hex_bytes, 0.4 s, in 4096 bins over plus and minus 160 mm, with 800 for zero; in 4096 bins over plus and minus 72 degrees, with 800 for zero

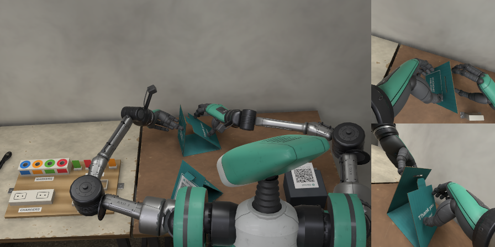R -9 1159 1199, -47 86 21, -50 -45 74, 71, tips 15 4 124, 21 89 126, 4 90 125, -12 90 122, -28 91 108. L -105 1135 1182, 82 58 -3, 28 -44 -86, 71, tips 14 -4 124, 21 -90 125, 4 -90 125, -12 -90 122, -27 -92 108. Base. Camera 1247, -5 69 72, 100 7 0

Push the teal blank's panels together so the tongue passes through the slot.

7EE8017F27F88068014368047FA7FF8008008008008008008008008008008008008177FD82381A7CA7F6426800800800800800800800800800800800800800800800800800800
